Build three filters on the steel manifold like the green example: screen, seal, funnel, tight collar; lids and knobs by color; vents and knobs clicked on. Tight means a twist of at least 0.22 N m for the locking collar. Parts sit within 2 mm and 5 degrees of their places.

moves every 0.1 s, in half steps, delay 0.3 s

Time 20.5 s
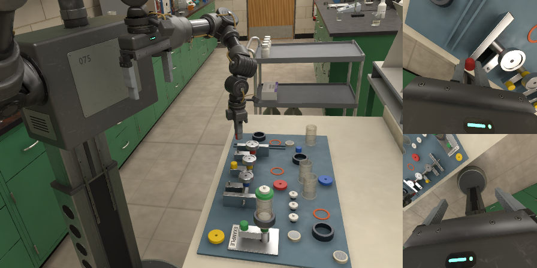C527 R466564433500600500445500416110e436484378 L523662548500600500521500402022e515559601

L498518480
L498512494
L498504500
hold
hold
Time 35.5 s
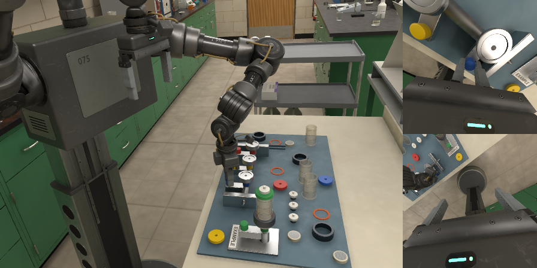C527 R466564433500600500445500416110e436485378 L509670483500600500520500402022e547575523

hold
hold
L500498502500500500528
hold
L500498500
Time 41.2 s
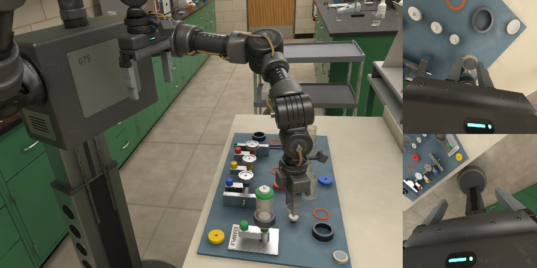C527 R466564433500600500445500416110e435484378 L549656433501600500512500401034e539561485

Re502502500 L442500605e522496586
L440506605
L442504599
L444508597
L454506583
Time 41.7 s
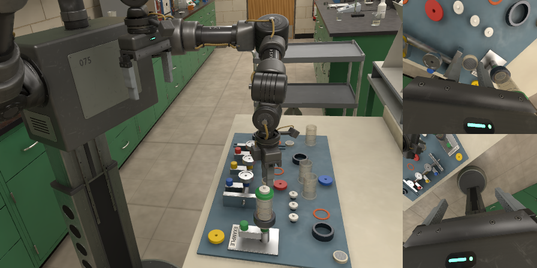C527 R466563433500600500445500416110e435485378 L535651458501600500512500401034e548555508

L463512565
L477516540
L488516520
L496510506
hold
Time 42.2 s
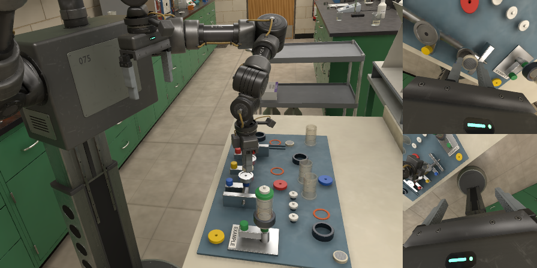C527 R466564433500600500445500416110e436484377 L523653479500600500512500401034e550557525

L500500500
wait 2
L500508500
L500516498
L500520498
L500520500
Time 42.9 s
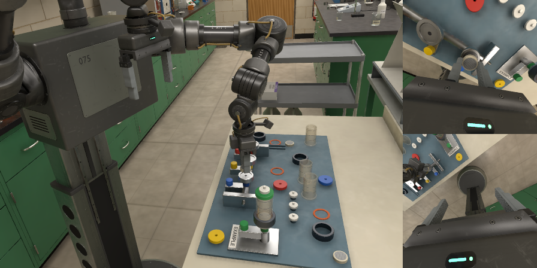C527 R466564433500600500445500416110e436484378 L522655480500600500512500401034e550559527

L500516500e500506498
L500514500
hold
hold
hold
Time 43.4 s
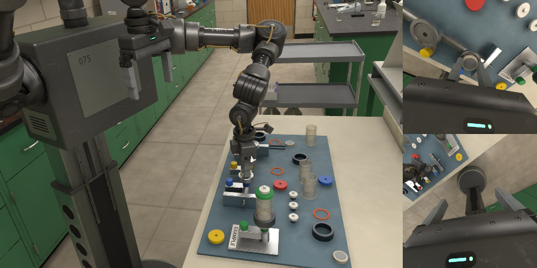C527 R466564433500600500445500416110e436484378 L522659480500600500512500401034e549562526

L500500500500500500516
hold
hold
L500498500
L504488500
L516476498
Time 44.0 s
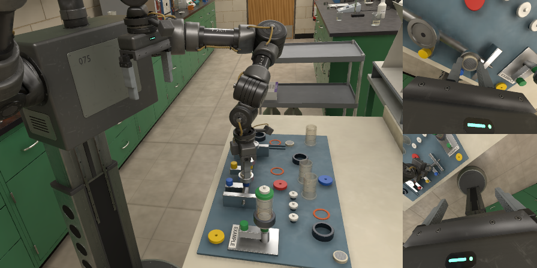C527 R466564433500600500445500416110e436484378 L522660480500600500512500401040e549563526

L546468495
L578468492
L600478490
L610490488
L614498488e500486498
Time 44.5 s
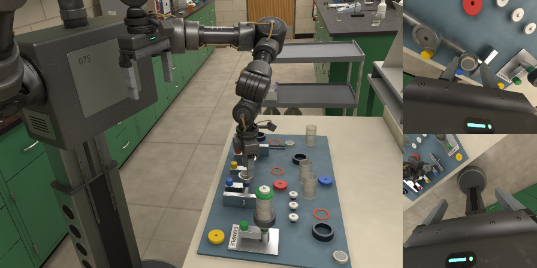C527 R466564433500600500445500416110e436484378 L527656480500600500512500401050e550559528

L614500486e500488484
L614500486e499494474
L614502488e499498464
L612510488
L610518488
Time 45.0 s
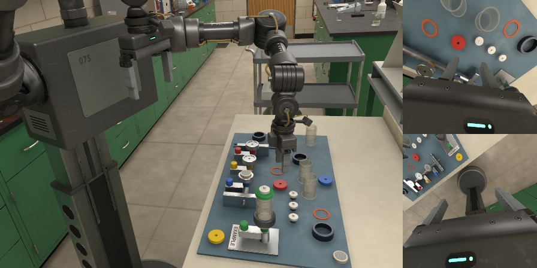C527 R466564433500600500445500416110e436484378 L554653477499600500512500401050e550555529

L600538488
L582558490
L554566493
L528562495
L510548498
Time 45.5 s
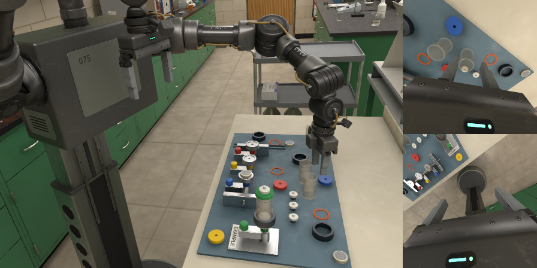C527 R466564433500600500445500416110e436484378 L583657474499600500512500401050e549559515

L502532500
L500516500
hold
hold
hold
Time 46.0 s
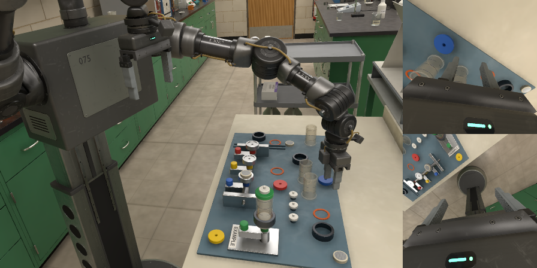C527 R466564433500600500445500416110e436484378 L591670473499600500512500401050e544571503

B500500496
B500500484
B500500467
L498498494 B500500450
R496500492 L498498492 B500500439
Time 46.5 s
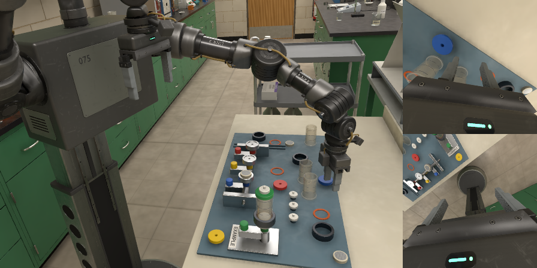C527 R466564433500600500445500417110e435484377 L591671471500600500511500401050e544572502

B500500433
L498500498 B500500433
B500500437
B500500447
B500500460
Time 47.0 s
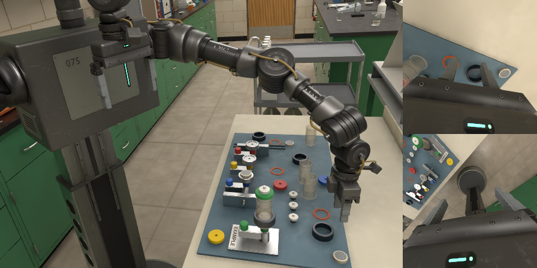C527 R454564421500600500429500430110e415484373 L584671433500600500491500400050e545572476

L502500502 B500500477
R502500502 L502500504
R504500504 L502500506
hold
hold
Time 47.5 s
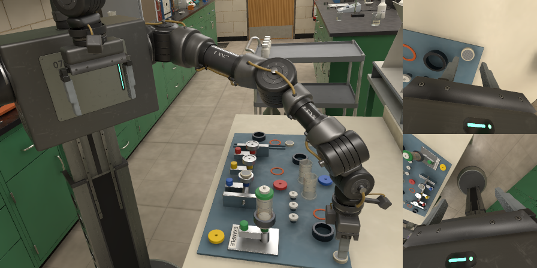C527 R444564414500600500419500441110e396484373 L575671406500600501476501403050e541572451

hold
hold
L504504504500498500500
L508510510
L508514510500498500500
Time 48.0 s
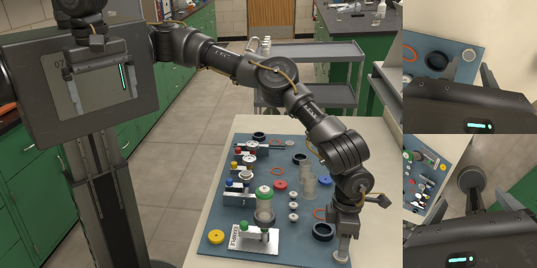C527 R445564415500600500419500441110e396484373 L575671408500600500476500403050e542572452

L504514504
L500510500
hold
hold
hold
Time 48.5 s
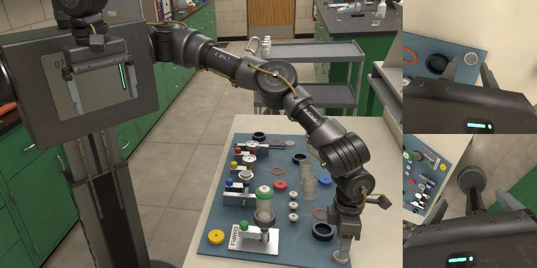C527 R445564415500600500419500441110e396484373 L577674409500600500477500403050e541574452

hold
L498516498
L496534496
L496538496
L500528498
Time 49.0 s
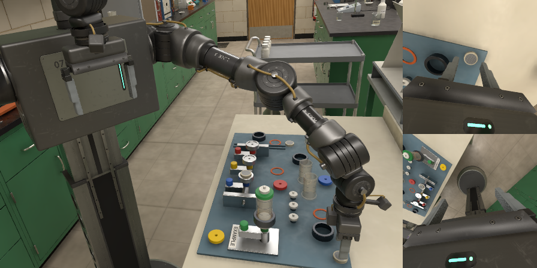C527 R445564415500600500419500441110e396484373 L576674409500600500477500403050e541575451

L500516500
L500506500
hold
hold
hold
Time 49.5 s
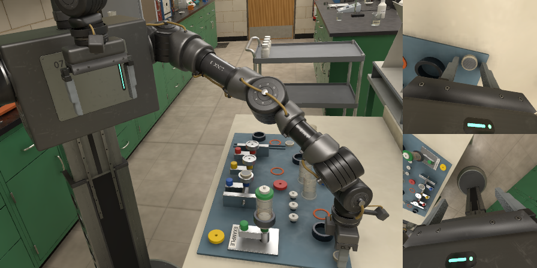C527 R445564414500600500419500441110e396484373 L576681408500600500477500403050e535582448

L500500500500500500474
hold
hold
hold
hold
L500498500
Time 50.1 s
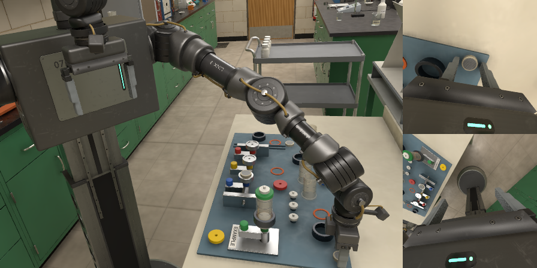C527 R445564415500600500419500441110e396484373 L576682408500600500477500403042e535583448

L498486504
L492472510
L481460528
L467450545e578448590
L457442561
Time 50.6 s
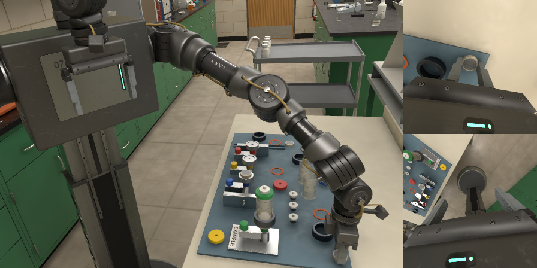C527 R444564414500600500419500441110e396484373 L576680409500600500477500403034e536581449

L445440575
L438442583
L438444585
L438444585e530454587
L438446587e522456578
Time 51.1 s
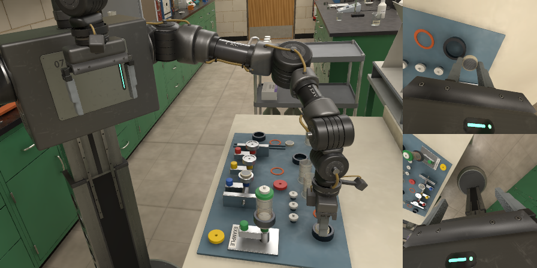C527 R445564415500600500419500441110e396484373 L565667423501600500477500403034e554568472

L436452587e516464578
L438460587502502502500
L446484577
L457508559
L471526537
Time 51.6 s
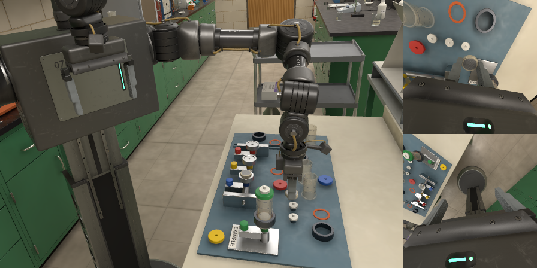C527 R445564415500600500419500441110e396485373 L550653444501600499477499403034e562558496

L486528516
L496520504
hold
hold
hold
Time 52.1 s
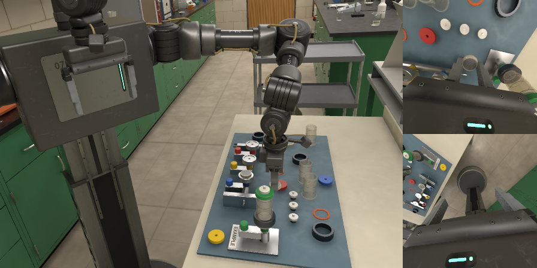C527 R445564415500600500419500441110e396485374 L542656455500600500476500403034e562559505

B500500501
B500500511
B500500529
R502500502 L502500504 B500500547
B500500558
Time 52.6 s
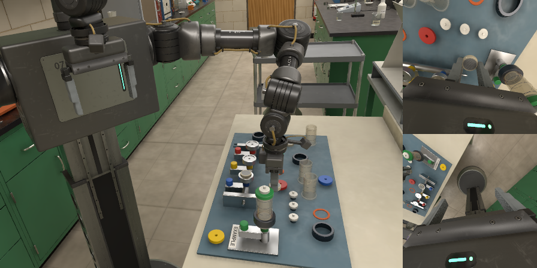C527 R445564415500600500419500441110e396485374 L542656456500600500476500403034e562560505

B500500562
L500500504 B500500559
B500500549
B500500534
L498498494
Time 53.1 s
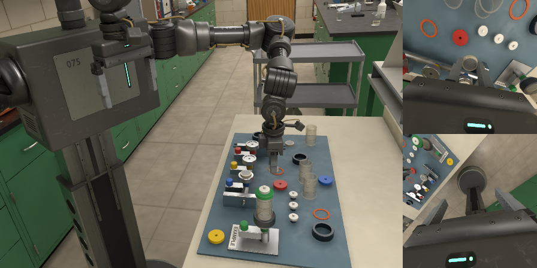C527 R457564424500600500432500427110e415485374 L545656483500600500495500400034e556560532

R498500496
R498500496 L500500494
hold
hold
hold
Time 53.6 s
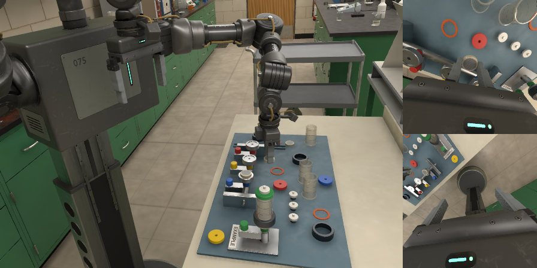C527 R462564428500600500438500421110e426485375 L544656494500600500503500400034e550560547

L490498508
L476498516
L459496531
L445496543
L445496545
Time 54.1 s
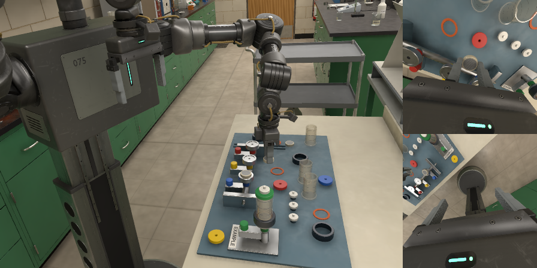C527 R461564428500600500438500421110e426485375 L543656494500600500503500400034e550560547

L453496539
L467498527
L478498514
L490500506
L496500502
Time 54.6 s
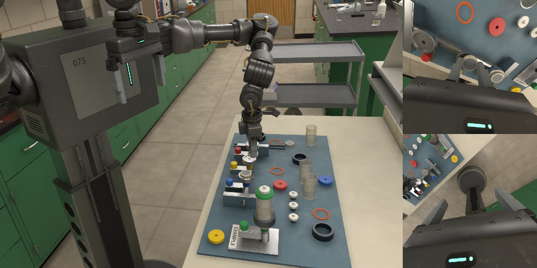C527 R461564428500600500438500421110e426485375 L530655504500600500503500400034e548561555

hold
hold
hold
L500500500498500500500
hold
hold
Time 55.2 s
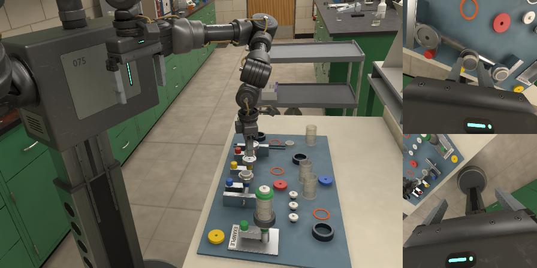C527 R461564428500600500438500421110e426485375 L529655505500600500503500400034e547561557

hold
L500506502
L498514502
L498520502
L500520502
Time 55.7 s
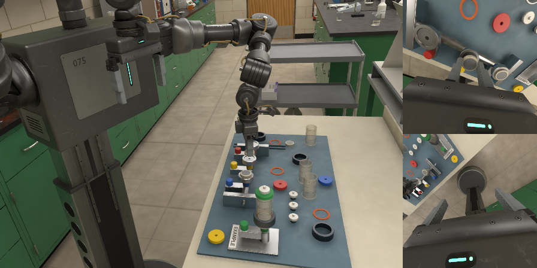C527 R461564428500600500438500421110e426485375 L529655505500600499503499400034e547561557

L500516500
L500512500
L500508500
L500502500
hold
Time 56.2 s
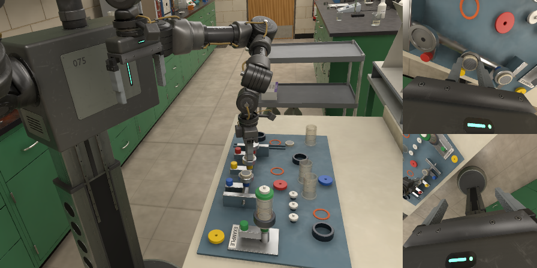C527 R461564428500600500438500421110e426485375 L528660506500600500503500400034e547564557

hold
L500502500500500500516
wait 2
L500498500
L500484500
L506472506
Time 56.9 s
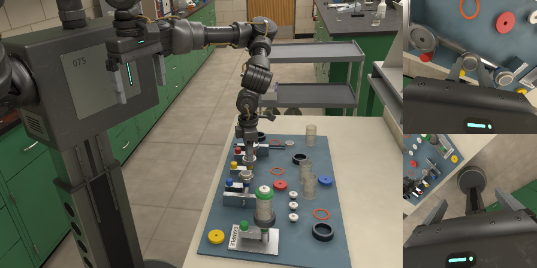C527 R461564428500600500438500421110e426485375 L528660506500600500503500400042e547564557

L525468528e487470540
L547476553
L563494571
L572514581
L576526585
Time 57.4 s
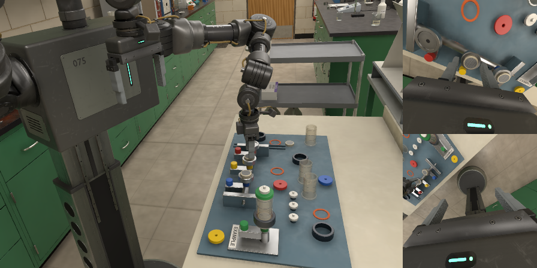C527 R461564428500600500438500421110e426485375 L531656508500600500503500400050e546561561

L576530583
L574530581
L574530581
L574530583
L574530583
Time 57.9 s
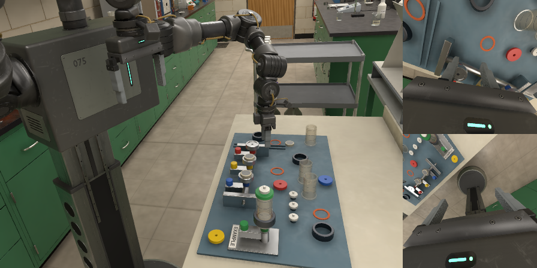C527 R461564428500600500438500421110e426485375 L549659528500600499503500400050e535559579

L572530581e502502498
L567530573e512504486
L559528561
L543526547
L525524528
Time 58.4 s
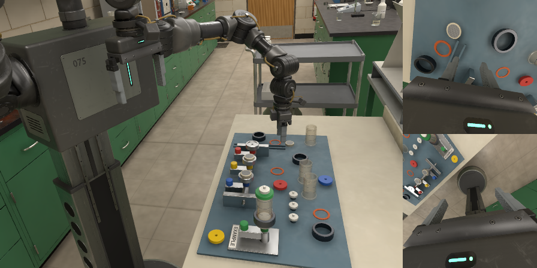C527 R461564428500600500438500421110e426485375 L567667549499600499503499400050e532560583

L512520514
hold
hold
hold
L500500500
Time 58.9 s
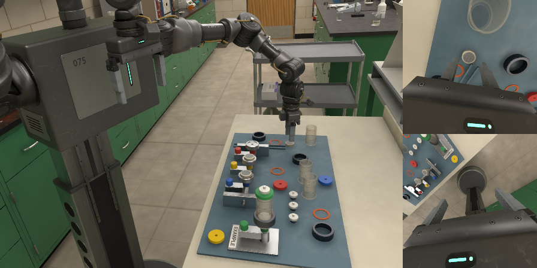C527 R461564428500600500438500421110e426485375 L578674560500600499503499400050e535563578

L500504500
L500518500
L500532500
L500536500
L500528500
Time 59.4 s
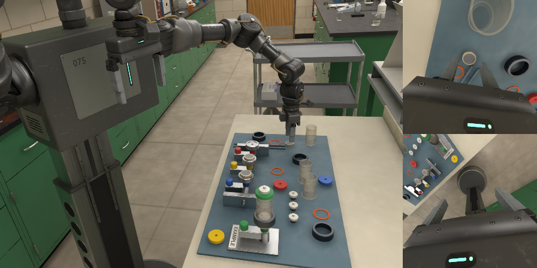C527 R461564428500600500438500421110e426485375 L578675560500600500503499400050e535563578

L500514500
hold
hold
hold
hold
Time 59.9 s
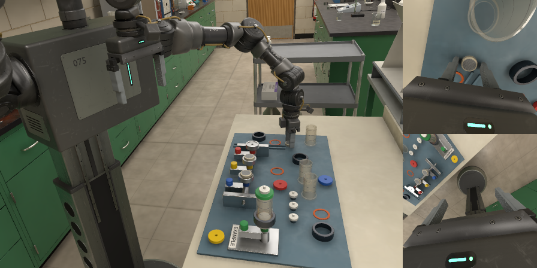C527 R462564428500600500438500421110e426485375 L578682560500600500503500400050e537567575

L500500500500500500474
hold
hold
hold
hold
L500498500
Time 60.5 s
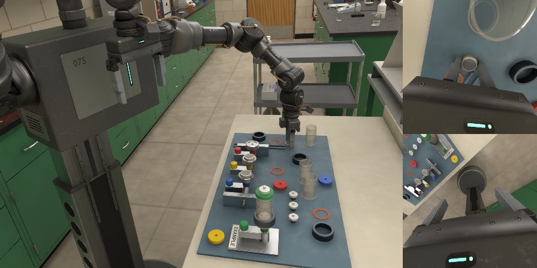C527 R461564428500600500438500421110e426485375 L578682560500600499503499400035e537567575

L500486500
L496472496
L476458482
L451450469
L435448457
L427448451
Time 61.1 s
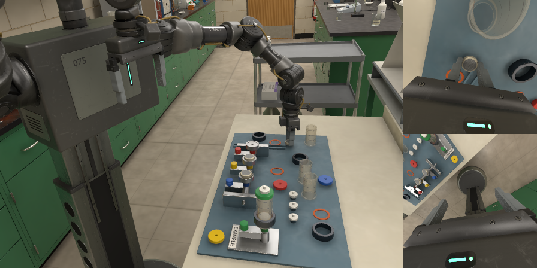C527 R462564428500600500438500421110e426485375 L578679560500600500503500400034e536565576

L423452450
L423452448
L425452447
L425452447
L423456450502500502500
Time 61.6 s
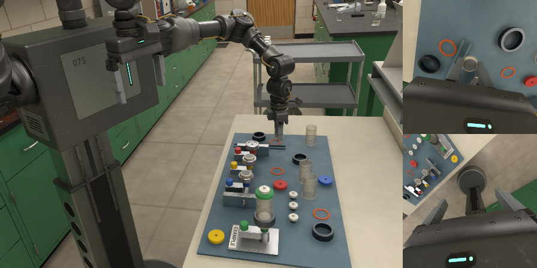C527 R461564428500600500438500421110e426485375 L562666549501600500503500400034e529559586

L425462451
L437478457
L449492465
L468506479
L484514490
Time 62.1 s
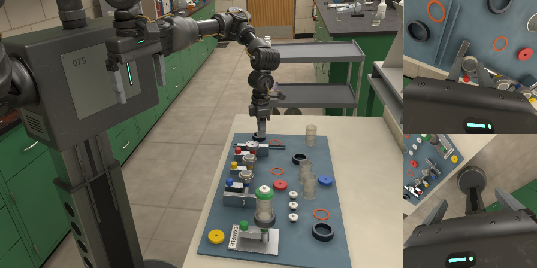C527 R461564428500600500438500421110e426485375 L542654536501600500503500400034e528557588

L494512496
hold
hold
hold
hold
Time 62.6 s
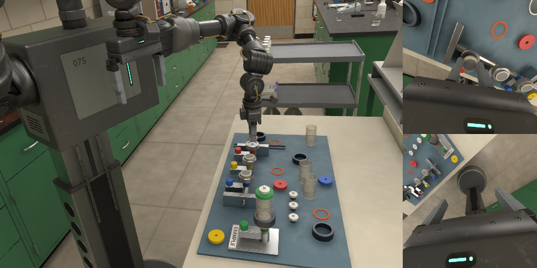C527 R461564428500600500438500421110e426485375 L535655531500600501503501400034e531559585

L500508500
L498516500e506498498
L498518500e506498496
L500516498
L498516500
L500514500
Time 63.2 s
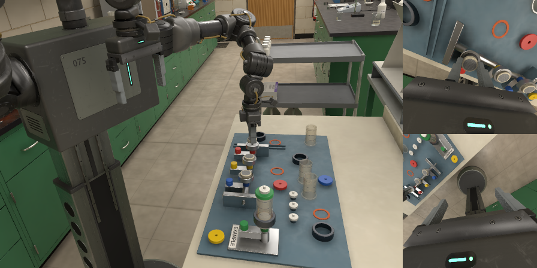C527 R461564428500600500438500421110e426485375 L535658531500600500503500400034e531559584

L500508500
hold
hold
L500500500
hold
hold
